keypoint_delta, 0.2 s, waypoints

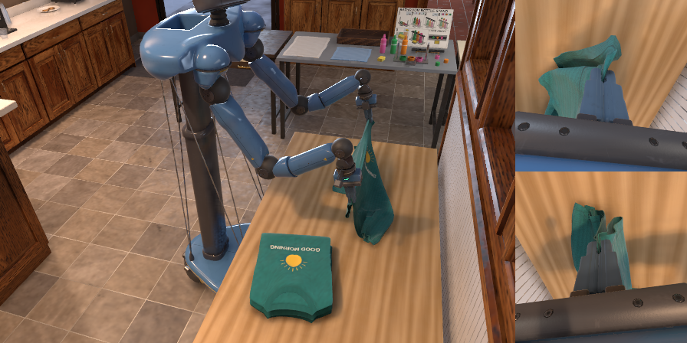R 312 1035 1245, 22 97 -7, -93 24 30, 4. L 505 1035 1845, 23 97 -7, 92 -24 -30, 4. Base. Camera 2034, -3 58 81, 100 4 0

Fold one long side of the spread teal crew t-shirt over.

R500481500496502501505500499 L501480500496502503504500500 B500500500
